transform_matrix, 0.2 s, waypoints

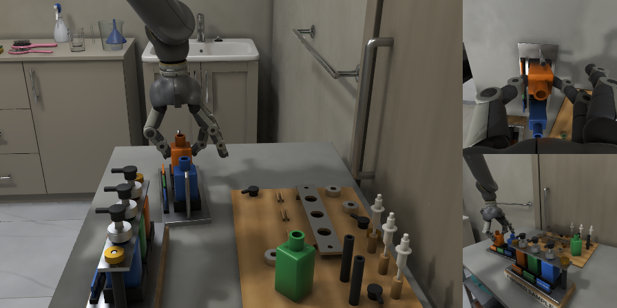R 413 411 90, 3 1 -100, 92 38 3, 38, tips 0 -31 174, 30 94 176, 0 30 177, -30 94 177. Camera 748 -539 537, -20 89 -42, 98 22 0
matrix: -0.382 0.924 0.027 0.413 0.924 0.382 0.015 0.411 0.003 0.030 -1.000 0.090; gripper: 0.038; thumb: 0.000 -0.031 0.174; index: 0.030 0.094 0.176; middle: 0.000 0.030 0.177; ring: -0.030 0.094 0.177

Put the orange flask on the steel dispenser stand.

matrix: -0.383 0.924 0.026 0.412 0.924 0.382 0.013 0.411 0.003 0.029 -1.000 0.091; gripper: 0.023; thumb: 0.000 0.008 0.157; middle: 0.000 -0.028 0.142
